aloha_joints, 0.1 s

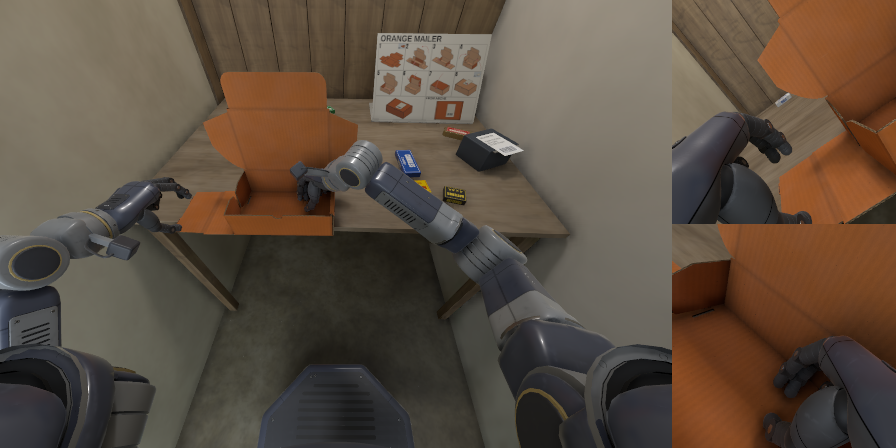R joints 13 66 -63 86 49 -70 44, 540 82 17, -6 32 -94, 92 38 7, 26, tips 17 30 123, 23 72 125, 7 69 123, -10 40 65, -21 39 59. L joints 98 47 -61 123 67 -64 -3, 448 349 83, 51 -12 -86, -85 9 -52, 58, tips 15 -11 124, 24 -83 126, 7 -83 125, -10 -40 66, -21 -39 60. Torso joints 366. Base. Head 0 50. Camera 105 2 443, 65 0 -76, 0 -100 0
[1.708, 0.814, -1.066, 2.142, 1.169, -1.122, -0.059, 0.60, 0.015, -0.011, 0.124, 0.024, -0.083, 0.126, 0.007, -0.083, 0.125, -0.010, -0.040, 0.066, -0.021, -0.039, 0.060, 0.233, 1.146, -1.100, 1.506, 0.851, -1.218, 0.771, 0.27, 0.017, 0.030, 0.123, 0.023, 0.072, 0.125, 0.007, 0.069, 0.123, -0.010, 0.040, 0.065, -0.021, 0.039, 0.059, 0.366, 0.000, 0.000, 0.000, 0.001, 0.870]

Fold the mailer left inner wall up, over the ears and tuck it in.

[1.761, 0.582, -1.041, 2.193, 0.968, -1.153, -0.119, 0.61, 0.015, -0.010, 0.125, 0.024, -0.083, 0.126, 0.006, -0.083, 0.125, -0.010, -0.040, 0.066, -0.021, -0.039, 0.060, 0.244, 1.110, -1.109, 1.497, 0.855, -1.196, 0.765, 0.37, 0.015, 0.022, 0.125, 0.023, 0.072, 0.125, 0.007, 0.071, 0.125, -0.010, 0.040, 0.065, -0.021, 0.039, 0.059, 0.365, 0.000, 0.000, 0.000, 0.002, 0.869]
